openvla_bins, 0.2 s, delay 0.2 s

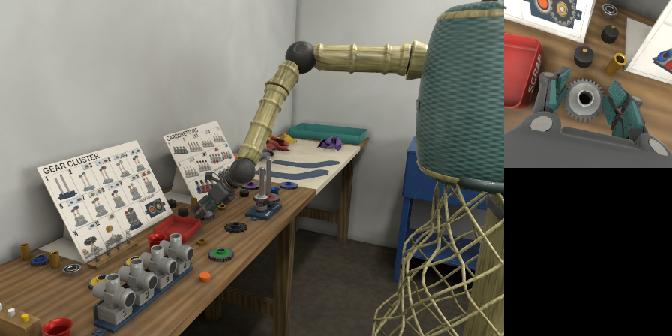R -178 149 1510, -63 60 49, 44 -24 87, 68. Base. Camera 601, 2 -96 -28

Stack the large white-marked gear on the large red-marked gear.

137 96 123 128 117 125 133 128 128 128
